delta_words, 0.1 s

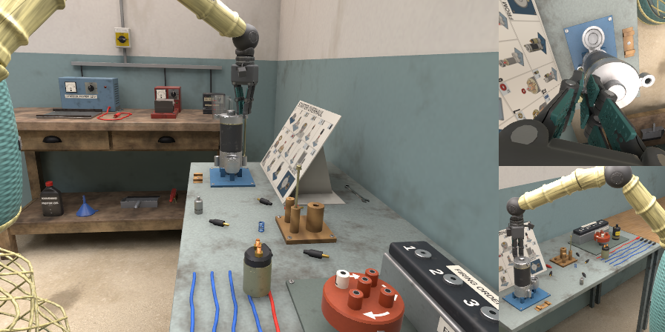R -14 146 1175, 0 100 0, -92 0 40, 9. Base. Camera 392, 1 29 96, 100 -3 0

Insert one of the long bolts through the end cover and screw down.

R left 1 up 1 away 2 cw 3 open 12 B500500500
